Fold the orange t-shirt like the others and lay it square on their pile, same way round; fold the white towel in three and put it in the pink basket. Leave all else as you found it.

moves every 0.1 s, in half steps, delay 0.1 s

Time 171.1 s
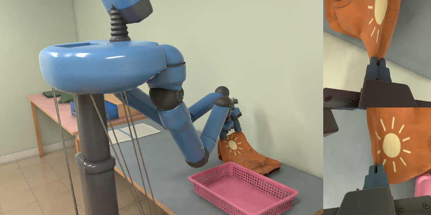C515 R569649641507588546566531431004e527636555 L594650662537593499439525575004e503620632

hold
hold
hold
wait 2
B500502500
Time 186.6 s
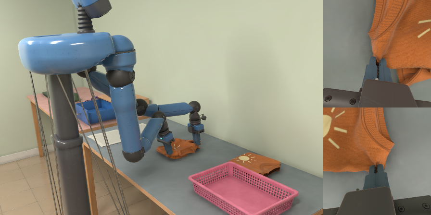C515 R500678673521596518565500424003e459639590 L541678703504600504440500580006e461611683

R500458500e500458500 L500460500e500458500
R500458500e500458500 L500458500e500458500
R500460500e500458500 L500460500e500458500
R500460500e500458500 L500460500e502458501
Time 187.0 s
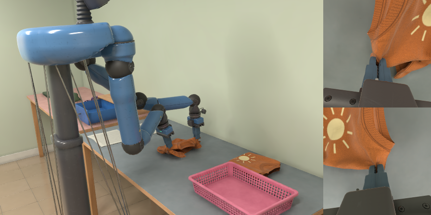C515 R500670673521596518565500424003e459632590 L541670703504600504440500580006e461604683

R500460500e500458500 L500460500e502458501
R498470499e499460497 L500468500e502458501
R498486499e499474497 L498484499e502472501
R500496500
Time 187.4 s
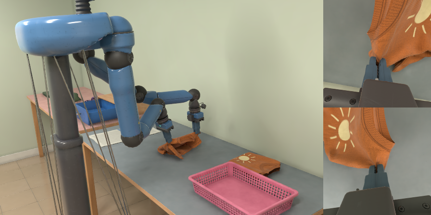C515 R500663673521596518565500424003e459622590 L541663703504600504440500580006e461593684

L500502500
hold
hold
hold
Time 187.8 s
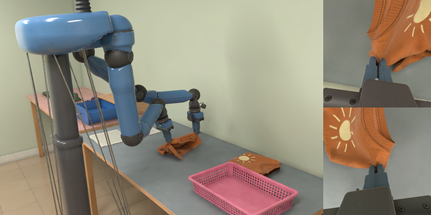C515 R500663673521596518565500424003e459622590 L541663703504600504440500580006e461594683

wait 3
R500494500502498501500 L501494498499500497500
R501490498504498500500 L501488498
R502484497507500500500 L501484498500500496500
R503480495509500501500 L502478497501500494500
